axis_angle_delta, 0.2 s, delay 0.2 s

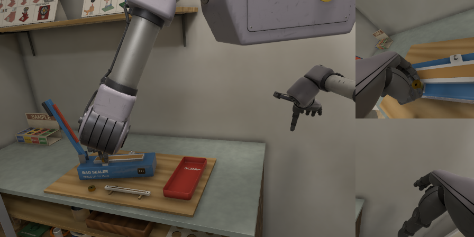R 304 -285 172, 33 -8 -94, 55 -79 26, 96, tips 15 -12 123, 26 105 124, 5 106 125, -16 106 122, -40 102 103. L 396 474 102, 0 -1 -100, -95 -30 0, 18, tips 15 -30 124, 22 -64 126, 5 -64 125, -12 -41 57, -27 -39 53. Base. Camera -562 318 570, 93 -14 -34, -18 -98 -9

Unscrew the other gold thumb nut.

right position: 0.0 0.0 0.0
left position: 0.2 0.1 0.0; rotation: 0.00 0.00 1.00 52.8; gripper: 0.4; thumb: 0.3 -2.2 -0.7; index: -0.1 1.3 -0.4; middle: 0.0 1.0 -0.4; ring: 0.0 -0.2 -0.2; little: 0.0 -0.1 -0.2
base: 0.0 0.0 0.0
